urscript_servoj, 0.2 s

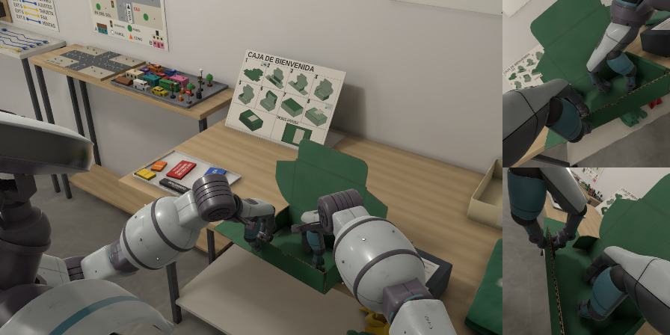R joints 101 45 -76 99 69 -54 8, 792 -103 23, 2 -1 -100, 70 71 1, 48, tips 21 23 153, 30 91 155, 6 92 154. L joints 67 17 -38 117 9 -101 42, 717 12 53, 9 -1 -100, -100 0 -9, 2, tips 22 -49 151, 29 -73 154, 6 -72 153. Torso joints 367. Base. Camera -97 -578 898, 68 51 -52, 60 -80 -1
servoj([1.7559, 0.7861, -1.3269, 1.7281, 1.2100, -0.9433, 0.1426]) # right
rq_move(152) # right
set_thumb([0.021, 0.023, 0.153]) # right
set_index([0.030, 0.091, 0.155]) # right
set_middle([0.006, 0.092, 0.154]) # right
servoj([1.1642, 0.2901, -0.6674, 2.0490, 0.1533, -1.7577, 0.7387]) # left
rq_move(250) # left
set_thumb([0.022, -0.049, 0.151]) # left
set_index([0.029, -0.073, 0.154]) # left
set_middle([0.006, -0.072, 0.153]) # left
set_torso([0.367])
set_base([0.000, 0.000, 0.0000])

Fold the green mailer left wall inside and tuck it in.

servoj([1.7417, 0.7828, -1.3349, 1.7188, 1.1983, -0.9282, 0.1372]) # right
rq_move(156) # right
set_thumb([0.022, 0.024, 0.153]) # right
set_index([0.030, 0.092, 0.155]) # right
servoj([1.1634, 0.2995, -0.6422, 2.0334, 0.2075, -1.7325, 0.7072]) # left
rq_move(248) # left
set_index([0.029, -0.074, 0.154]) # left
set_middle([0.006, -0.073, 0.153]) # left
set_base([0.000, 0.000, -0.0004])
